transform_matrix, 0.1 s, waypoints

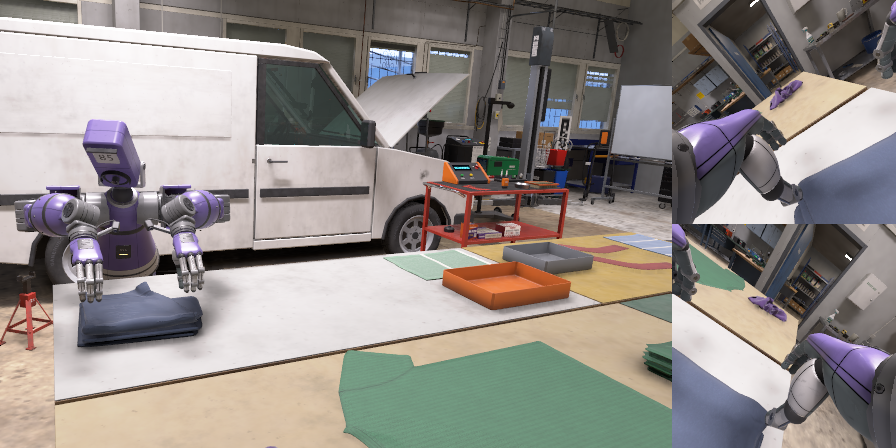R 798 -88 139, 23 2 -97, 97 8 23, 66, tips 15 6 125, 21 87 126, 4 87 126, -13 87 121. L 785 124 139, 23 2 -97, -97 -8 -23, 66, tips 15 -7 124, 21 -87 126, 4 -87 125, -13 -88 122. Base. Camera 2143 -60 615, -89 39 -22, 39 92 5
right matrix: -0.079 0.970 0.230 0.798 0.997 0.077 0.018 -0.088 -0.001 0.230 -0.973 0.139; gripper: 0.066; thumb: 0.015 0.006 0.125; index: 0.021 0.087 0.126; middle: 0.004 0.087 0.126; ring: -0.013 0.087 0.121
left matrix: 0.083 -0.970 0.228 0.785 -0.997 -0.082 0.015 0.124 0.004 -0.229 -0.973 0.139; gripper: 0.066; thumb: 0.015 -0.007 0.124; index: 0.021 -0.087 0.126; middle: 0.004 -0.087 0.125; ring: -0.013 -0.088 0.122
base: 0.000 0.000 0.000

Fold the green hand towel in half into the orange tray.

right matrix: -0.189 0.966 0.175 0.785 0.982 0.188 0.025 -0.100 -0.009 0.177 -0.984 0.156; gripper: 0.056; thumb: 0.015 0.011 0.125; index: 0.021 0.082 0.126; middle: 0.004 0.082 0.126; ring: -0.013 0.083 0.121
left matrix: 0.190 -0.965 0.180 0.758 -0.982 -0.189 0.022 0.109 0.012 -0.181 -0.983 0.157; gripper: 0.055; thumb: 0.015 -0.012 0.124; index: 0.021 -0.082 0.126; middle: 0.004 -0.082 0.125; ring: -0.013 -0.083 0.122
